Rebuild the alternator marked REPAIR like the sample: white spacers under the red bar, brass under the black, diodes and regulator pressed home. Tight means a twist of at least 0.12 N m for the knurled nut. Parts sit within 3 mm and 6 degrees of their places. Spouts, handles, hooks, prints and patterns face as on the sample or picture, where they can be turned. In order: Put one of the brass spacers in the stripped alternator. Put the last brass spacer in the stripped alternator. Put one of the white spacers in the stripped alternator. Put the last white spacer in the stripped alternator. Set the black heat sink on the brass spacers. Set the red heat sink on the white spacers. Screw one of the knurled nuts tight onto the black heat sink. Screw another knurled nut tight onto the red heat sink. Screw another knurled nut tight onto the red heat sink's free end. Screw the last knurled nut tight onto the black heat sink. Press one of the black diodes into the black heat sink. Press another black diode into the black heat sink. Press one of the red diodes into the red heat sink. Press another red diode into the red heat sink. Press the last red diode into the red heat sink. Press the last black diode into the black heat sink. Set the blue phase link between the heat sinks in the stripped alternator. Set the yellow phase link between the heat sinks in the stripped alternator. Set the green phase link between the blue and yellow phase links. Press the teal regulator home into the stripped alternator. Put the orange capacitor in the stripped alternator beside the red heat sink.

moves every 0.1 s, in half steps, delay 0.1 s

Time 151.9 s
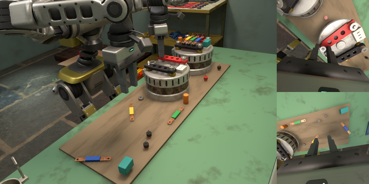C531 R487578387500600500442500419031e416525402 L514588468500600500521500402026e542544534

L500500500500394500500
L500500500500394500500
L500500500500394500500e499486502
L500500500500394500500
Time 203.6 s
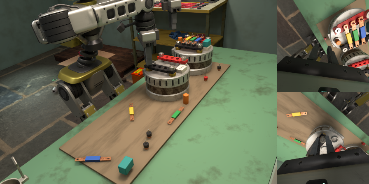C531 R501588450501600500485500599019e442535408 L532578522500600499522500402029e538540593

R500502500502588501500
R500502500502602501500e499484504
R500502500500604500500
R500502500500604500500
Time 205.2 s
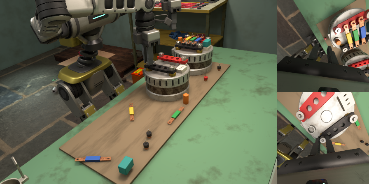C531 R501588450500600500529500404019e441522412 L532578522500600500522500402029e538540593

R500502500500604500500e498476512
R500502500500604500500
R500502500500604500500
R500502500500604500500
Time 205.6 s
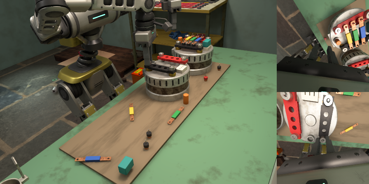C531 R501588450500600500454500411019e440517415 L532578522500600499522500402029e538540593

R500502500500604500500
R500502500500604500500e498472519
R500500500500604500500
R500500500500604500500
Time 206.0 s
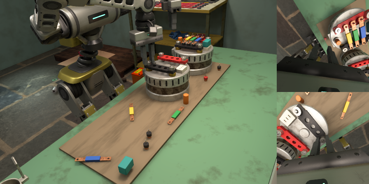C531 R501588450500600500402500479019e440512418 L532578522500600500522500402029e538540593

R500500500500604500500
R502500501500604500500
R502500501500604500500
R500500500500604500500
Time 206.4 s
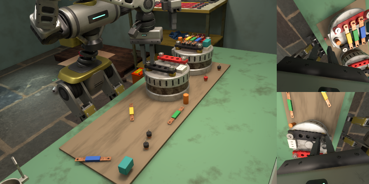C531 R501588450500600500411500545019e440506423 L532578522500600500522500402029e538540593

R500500500500598500500e500470531
R500500500500562500500
hold
hold
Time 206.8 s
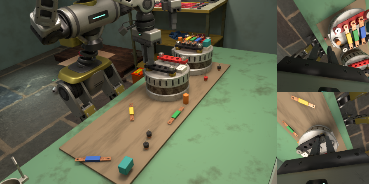C531 R501588450500600500441500581019e440502427 L532578522500600500522500402029e538540593

hold
R500500500500500500510
R500500500500500500507
hold
hold
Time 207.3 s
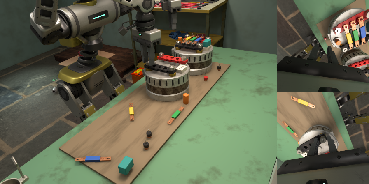C531 R501588450500600500441500581026e440502427 L532578522500600499522500402029e538540593

R500500500500476500500
R500500500500432500500
R500500500500402500500
R500500500500394500500
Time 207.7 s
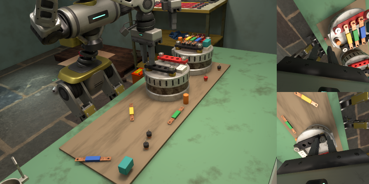C531 R501588450500600500418500557026e440506423 L532578522500600499522500402029e538540593

R500500500500392500500
R500500500500392500500
R501502498500392500500
R501502498500392500500
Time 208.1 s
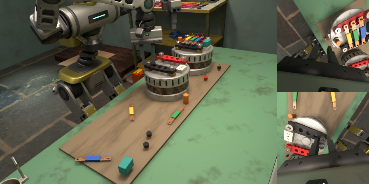C531 R501588450499600500402499481026e440512418 L532578522500600499522500402029e538540593

R500500500500392500500e501520486
R500500500500392500500
R500500500500392500500
R500500500501392498500
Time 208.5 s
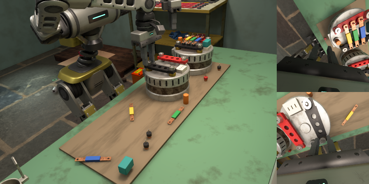C531 R501588450499600500446499416026e441518414 L532578522500600499522500402029e538540593

R500500500500392500500
R500500500500392500500e502518491
R500500500500394500500
R500500500500394500500
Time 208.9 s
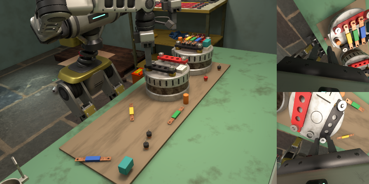C531 R501588450499600500533500406026e441522412 L532578522500600499522500402029e538540593

R500500500500392500500
R500500500500392500500
R500500500500392500500e499514494
R500500500500392500500
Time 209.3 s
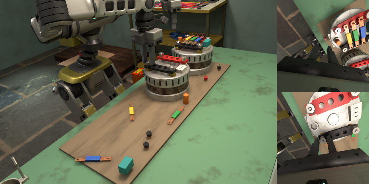C531 R501588450500600500586500450026e441527410 L532578522500600500522500402029e538540593

R500500500500392500500
R500502500500392500500
R500500500500392500500e501512496
R500500500500392500500
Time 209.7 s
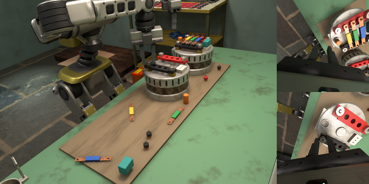C531 R501588450500600500596500528026e442530409 L532578522500600499522500402029e538540593

R499500502500392500500
R500502500500392500500
R500500500500392500500
R500500500500392500500e503508500
